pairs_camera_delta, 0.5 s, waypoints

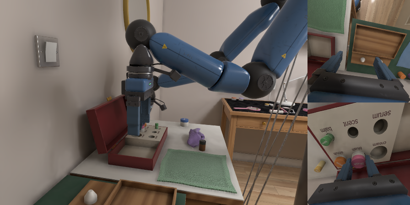R -67 115 1014, -28 93 26, -21 20 -96, 40. L -37 56 536, -3 98 21, -22 20 -96, 94. Base. Camera 404, 3 -98 -21

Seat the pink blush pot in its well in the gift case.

R: position x=+0 y=+12 z=+3 rotation rx=+0.0 ry=+0.0 rz=+0.1 grip=+15 | L: position x=+0 y=+0 z=+0 | base forward=+0 left=+0 turn_left=+0.0
